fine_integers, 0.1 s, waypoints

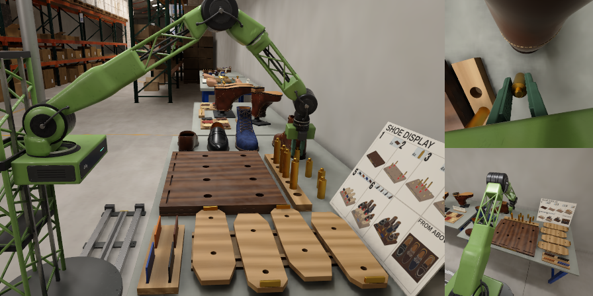R 984 138 35, 0 21 -98, 100 0 0, 24. Base. Camera 575 -1166 467, 7 95 -29, 100 -7 1
98414,13823,3541,-21108,-21131,-2222,2372,0,0,0

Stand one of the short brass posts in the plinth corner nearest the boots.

97534,13891,6409,-21087,-21098,-2287,1598,0,0,0
